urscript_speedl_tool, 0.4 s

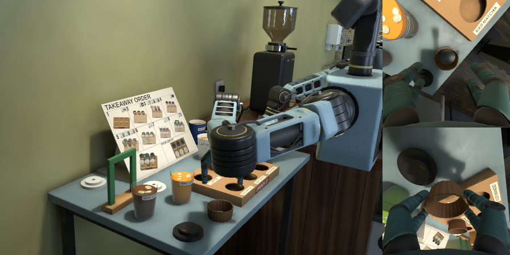R 287 534 1477, -31 94 -12, 38 1 -93, 63, tips 19 -39 131, 19 39 131, -19 41 131, -19 -40 131. L 108 482 1066, 0 100 0, 100 0 3, 86, tips 19 51 131, 19 -51 132, -19 -51 131, -19 51 131. Base. Camera 612, 1 30 95, 100 -4 0

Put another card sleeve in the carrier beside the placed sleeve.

speedl(in_tool([-0.179, -0.022, 0.068, 0.00, 0.00, 0.00]), a=5) # right
rq_move(146) # right
set_thumb([0.000, 0.000, 0.000]) # right
set_index([0.000, 0.000, 0.000]) # right
set_middle([0.000, 0.000, 0.000]) # right
set_ring([0.000, 0.000, 0.000]) # right
speedl(in_tool([-0.001, -0.001, 0.000, 0.00, 0.00, 0.00]), a=5) # left
rq_move(56) # left
set_thumb([0.000, 0.000, 0.000]) # left
set_index([0.000, 0.000, 0.000]) # left
set_middle([0.000, 0.000, 0.000]) # left
set_ring([0.000, 0.000, 0.000]) # left
set_base([0.000, 0.000, 0.000])
